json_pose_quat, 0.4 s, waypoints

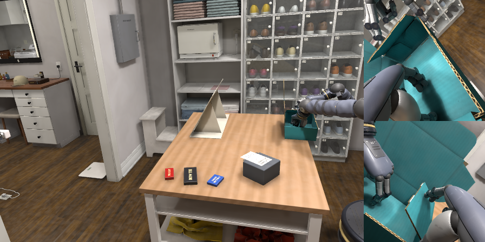R 526 -111 928, 40 15 -90, 90 12 42, 96, tips 16 -16 122, 24 107 124, 6 107 125, -10 40 66, -21 39 60. L 569 40 858, 15 -1 -99, -2 100 -2, 49, tips 14 -15 124, 23 -82 125, 7 -76 125, -10 -41 60, -22 -40 54. Base. Camera 725 1599 1523, 31 -88 -36, -95 -31 -7
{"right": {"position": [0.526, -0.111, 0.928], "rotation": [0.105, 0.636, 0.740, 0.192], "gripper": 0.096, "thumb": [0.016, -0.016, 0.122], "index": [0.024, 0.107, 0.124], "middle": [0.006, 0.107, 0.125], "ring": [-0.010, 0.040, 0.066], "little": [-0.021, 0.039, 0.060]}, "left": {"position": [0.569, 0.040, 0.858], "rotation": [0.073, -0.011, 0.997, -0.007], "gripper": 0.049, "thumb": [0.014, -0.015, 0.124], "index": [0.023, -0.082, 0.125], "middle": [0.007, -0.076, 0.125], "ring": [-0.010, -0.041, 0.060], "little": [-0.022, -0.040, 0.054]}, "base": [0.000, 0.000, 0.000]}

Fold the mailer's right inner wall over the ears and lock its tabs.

{"right": {"position": [0.531, -0.105, 0.912], "rotation": [0.031, 0.574, 0.808, 0.128], "gripper": 0.092, "thumb": [0.015, -0.010, 0.124], "index": [0.025, 0.107, 0.123], "middle": [0.006, 0.106, 0.125]}, "left": {"position": [0.569, 0.044, 0.838], "rotation": [0.066, -0.007, 0.998, -0.003], "gripper": 0.034, "thumb": [0.015, -0.019, 0.124], "index": [0.024, -0.077, 0.125], "little": [-0.021, -0.040, 0.055]}}
